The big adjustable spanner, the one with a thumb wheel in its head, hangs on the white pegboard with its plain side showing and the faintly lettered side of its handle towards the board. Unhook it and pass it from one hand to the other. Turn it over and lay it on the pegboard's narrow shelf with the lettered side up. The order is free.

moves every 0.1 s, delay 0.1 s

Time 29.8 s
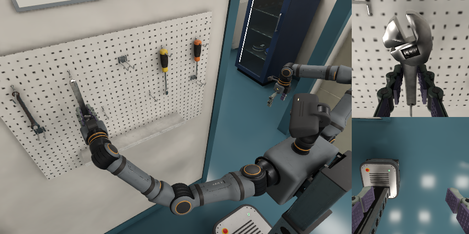C543 R651709509500600500586500551106e707633453 L414631405448493585414500448024e503690348

L511496488497500497500
L510496490497500497500
L510496491497499497500
L509496491497499496500
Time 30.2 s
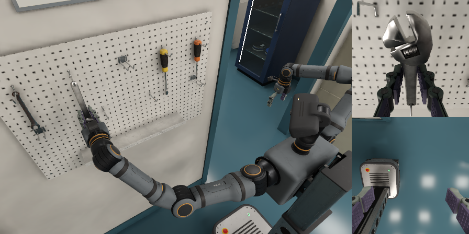C543 R651709509500600500586500551106e707633453 L418631401448499585415502448024e504689345

L509495492496499496500
L508493493496500496500
L508493494495499495500
L508492495495499495500
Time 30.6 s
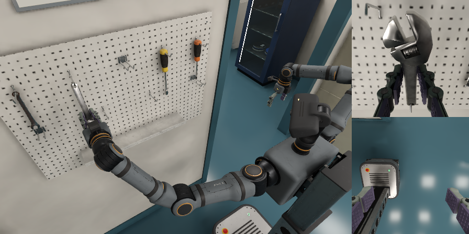C543 R651709509500600500586500551106e707633453 L420630398447506585415503447024e503687347

L508492495494499495500
L508491494494499495500
L507491494494499495500
L508491494494499494500
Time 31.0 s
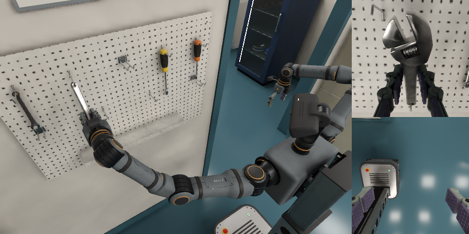C543 R651709509500600500586500551106e707633453 L422628396447515584416505446024e502683355

L508490494494499494500
L508490494493499494500
L508489494493499494500
L509488494493498494500
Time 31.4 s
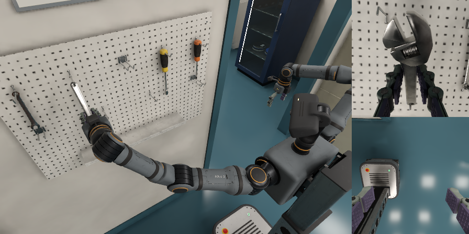C543 R651709509500600500586500551106e707633453 L423625394448525582417507445024e503674362

L509488494493498494500
L509487494493498495500
L509486493494499495500
L509484493496499496500
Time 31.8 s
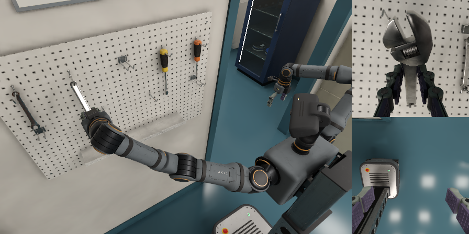C543 R651709509500600500586500551106e707632453 L425622392449535579418508443024e506662365

L510482492
L509481493499498499500
L507483494502498501500
L505485497505499502500
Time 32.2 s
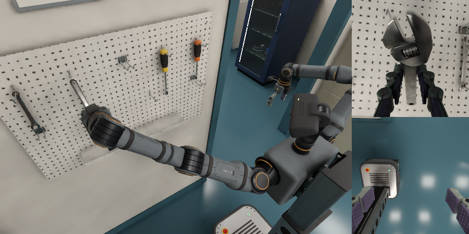C543 R651709509500600500586500551106e707632453 L428618390450540577419510442024e511652364

hold
L502495499503500502500
hold
hold
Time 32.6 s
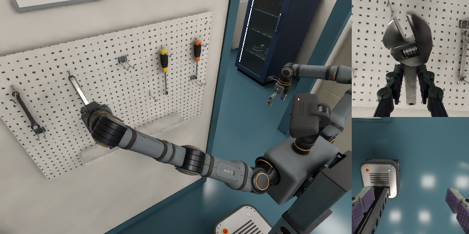C543 R651709509500600500586500551106e707632453 L428614389448536578420511442024e511652364

hold
hold
hold
R502497500500501502460 L504496497
R501494501500502504460 L506494494
